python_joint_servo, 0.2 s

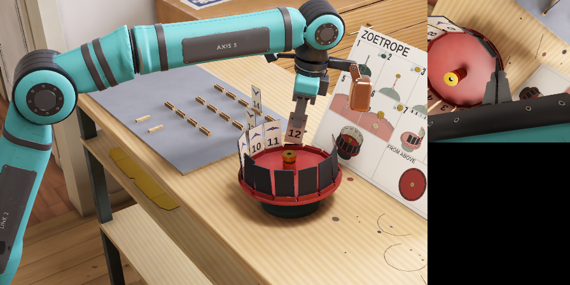R joints 12 21 69 4 101 21, 810 -140 140, -18 11 -98, 53 85 0, 1. Camera 178 -1332 888, 30 81 -51, 92 -39 -8
arm.servo_j([0.205, 0.364, 1.209, 0.074, 1.764, 0.360])
arm.gripper.move(0.001)

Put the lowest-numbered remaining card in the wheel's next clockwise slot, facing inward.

arm.servo_j([0.206, 0.362, 1.227, 0.073, 1.746, 0.358])
arm.gripper.move(0.000)
